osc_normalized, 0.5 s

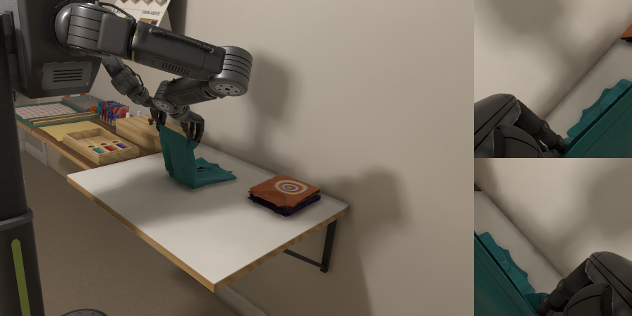R 450 -96 980, 15 2 -99, 98 13 15, 0, tips 10 37 104, 18 42 106, 3 44 107, -10 38 103, -23 40 92. L 458 86 980, 15 -2 -99, -98 15 -15, 0, tips 11 -40 102, 20 -43 106, 3 -39 105, -11 -38 103, -24 -40 92. Base. Camera -352 -1037 1385, 69 63 -35, 69 -72 7

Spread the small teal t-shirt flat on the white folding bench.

[-0.309, 0.006, -0.175, 0.008, -0.054, 0.001, 1.00, 0.000, 0.000, 0.000, 0.000, 0.000, 0.000, 0.000, 0.000, 0.000, 0.000, 0.000, 0.000, 0.000, 0.000, 0.000, -0.314, -0.012, -0.171, -0.021, -0.059, -0.001, 1.00, 0.000, 0.000, 0.000, 0.000, 0.000, 0.000, 0.000, 0.000, 0.000, 0.000, 0.000, 0.000, 0.000, 0.000, 0.000, 0.000, 0.000, 0.000]
